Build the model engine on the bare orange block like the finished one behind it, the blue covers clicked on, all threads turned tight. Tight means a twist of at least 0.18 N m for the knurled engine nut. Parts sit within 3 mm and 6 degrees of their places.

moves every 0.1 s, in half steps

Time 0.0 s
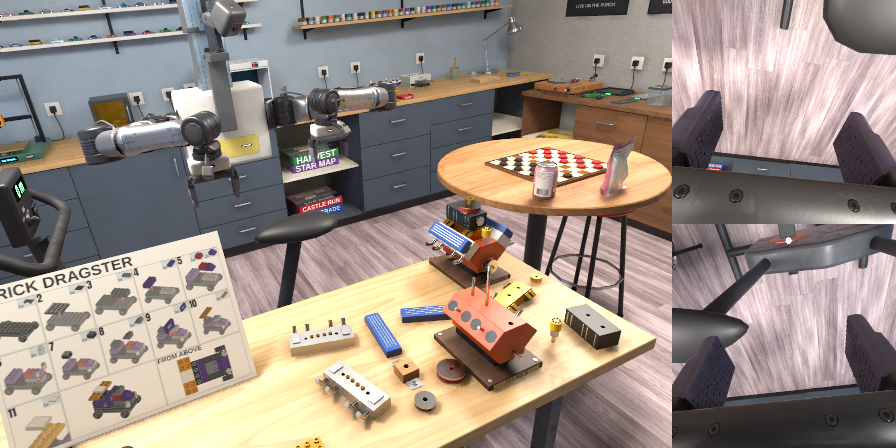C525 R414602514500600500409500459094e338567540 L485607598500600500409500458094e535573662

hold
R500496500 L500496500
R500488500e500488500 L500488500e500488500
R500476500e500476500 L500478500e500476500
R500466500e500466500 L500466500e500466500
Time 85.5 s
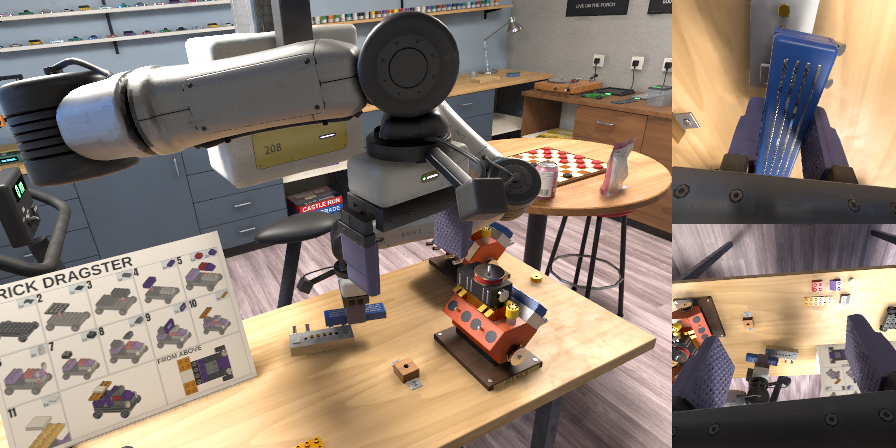C525 R512556341500600500414500448094e433520359 L494647443500600500487500599033e574587453

L410506474
L433508480498498501500
L463510488
L484510494
L496508498
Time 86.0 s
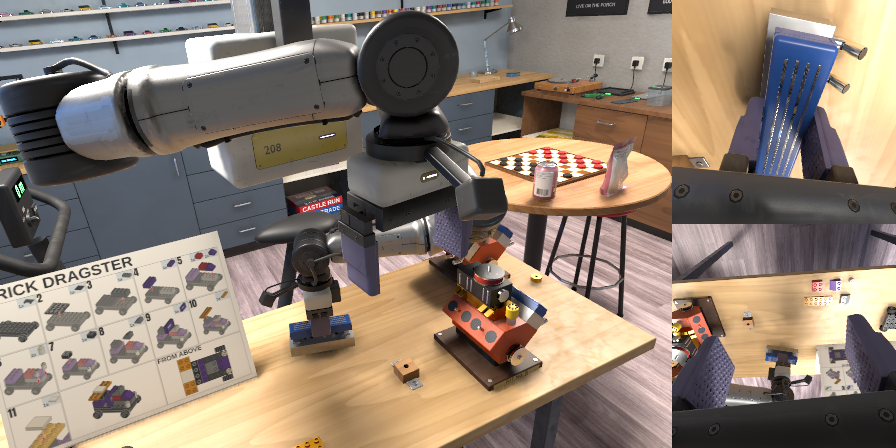C525 R512556341500600500414500448094e433520359 L478650439500600500484500599033e559592447

hold
hold
hold
hold
L500506500
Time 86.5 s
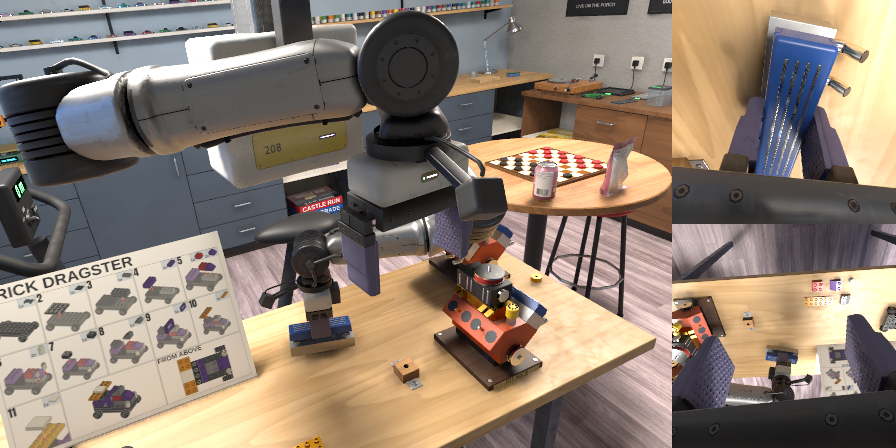C525 R512556341500600500414500448094e433520359 L478650439500600500485500599033e559592447

L499512503
L499514503
L500512500
L502512499
L500512500
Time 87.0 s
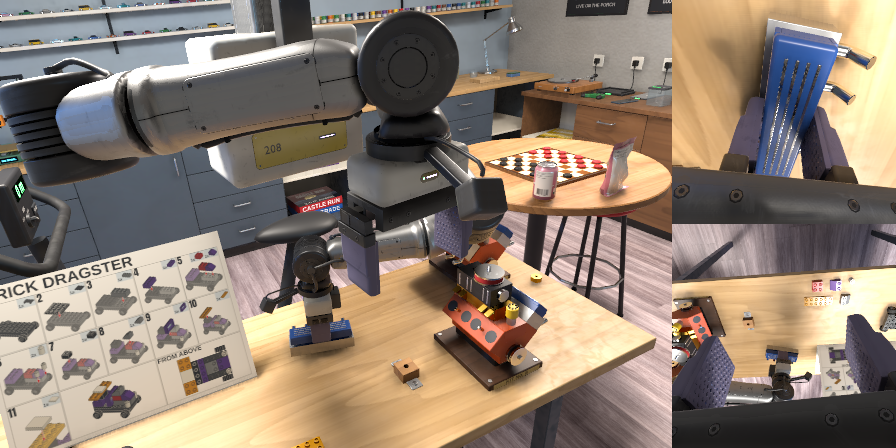C525 R512556341500600500414500448094e433520359 L478653439500600500485500599033e559593448

L500514500
L500518500
L500520500
L500522500
hold
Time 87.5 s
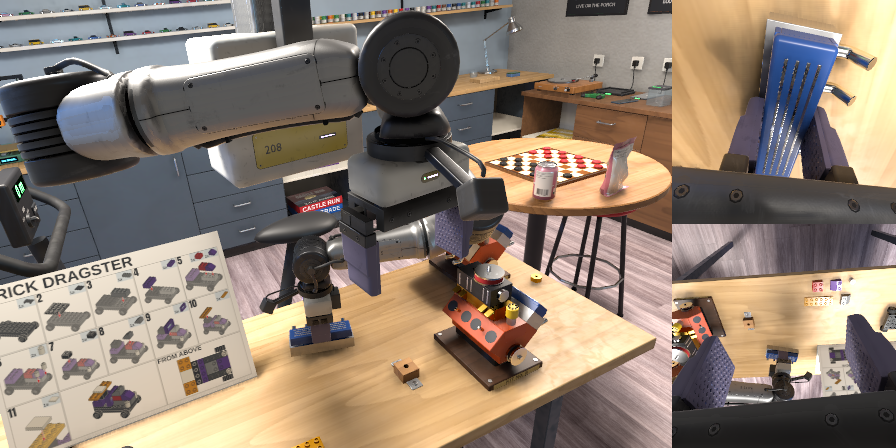C525 R512556341500600500414500448094e433520359 L478653439500600500485500599033e558594448

hold
L500500500
L502478499502498499500
L514458496503486493500
L529450490504470488500
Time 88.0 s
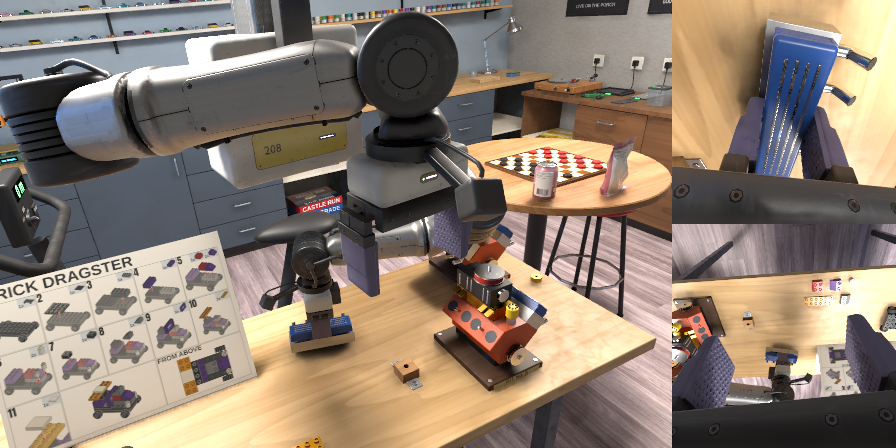C525 R512556341500600500414500448094e433520359 L479649439502600501480500598033e559592447

L545448484504454481500
L559446480504440473500
L571446476502434470500e524464486
L577450475500434468500e531432467
L585456469497436466500e534408458
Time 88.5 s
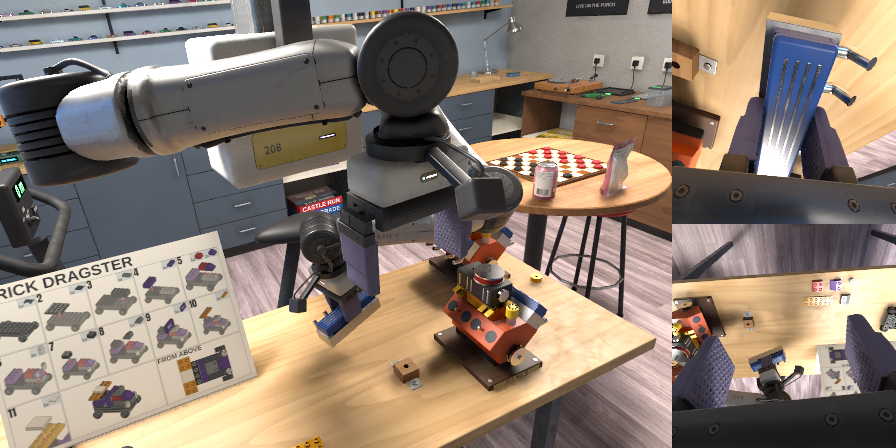C525 R512556341500600500414500448094e433520359 L495635433522597509433508574033e565583444

L590462469494436466500e535400462
L594470468490436463500e529398468
L593474466487438463500e522398471
L592480465483440461500e515416480
L590484469482442459500e511436488
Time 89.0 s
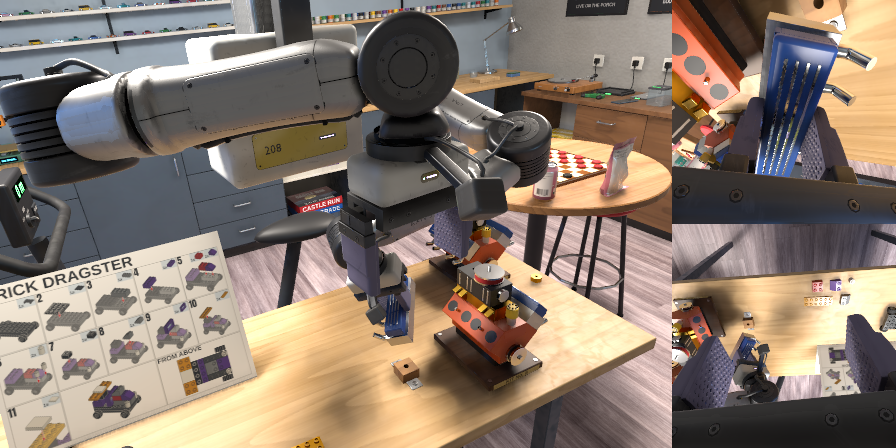C525 R512556341500600500414500448094e433520359 L520627424546587520412541523033e573558436

L585490472479444458500e506450491
L580494473475448459500e505470497
L568498476477456462500
L554502483482468469500
L538506492488480482500
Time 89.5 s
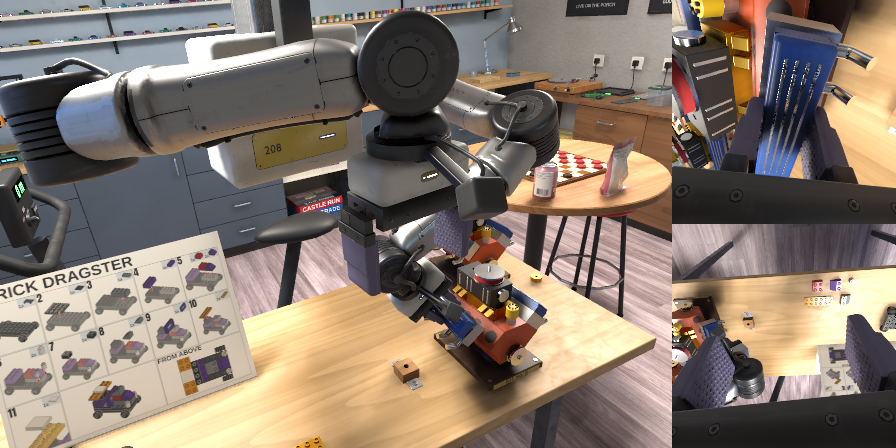C525 R512556341500600500414500448094e433520359 L540626417563572528432569476033e574551435

L523508499494492492500
L513506501498498497500
hold
hold
L497500499500500500500
